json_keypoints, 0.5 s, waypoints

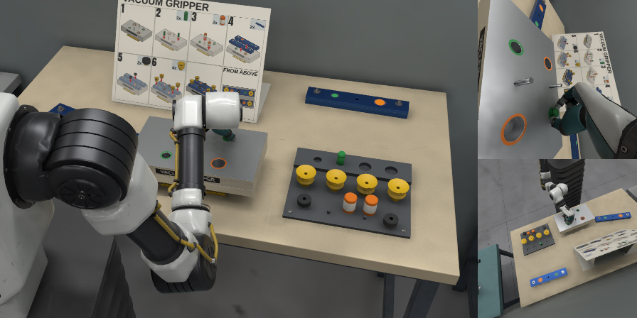R 517 -304 104, 31 -35 -88, 79 61 3, 6, tips 13 34 124, 15 65 125, 6 45 63, -10 43 56, -22 42 51. Base. Camera -467 -394 938, 73 5 -68, 6 -100 -1
{"arm": {"points": [479.6, -261.4, 210.0, 506.8, -311.8, 103.8, 527.3, -295.9, 104.7], "thumb": [13.4, 33.8, 124.1], "index": [15.1, 64.7, 125.4], "middle": [6.5, 45.0, 63.1], "ring": [-10.5, 42.5, 56.1], "little": [-21.9, 41.7, 50.6]}, "base": [0.0, 0.0, 0.000]}

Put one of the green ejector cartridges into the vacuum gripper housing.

{"arm": {"points": [479.4, -261.8, 209.6, 500.8, -316.7, 103.1, 532.9, -291.8, 104.5], "thumb": [15.5, 20.7, 123.9], "index": [15.2, 68.6, 125.1], "middle": [6.5, 43.2, 72.8], "ring": [-10.4, 40.4, 62.1], "little": [-21.6, 40.1, 56.4]}, "base": [-0.1, -0.1, 0.000]}
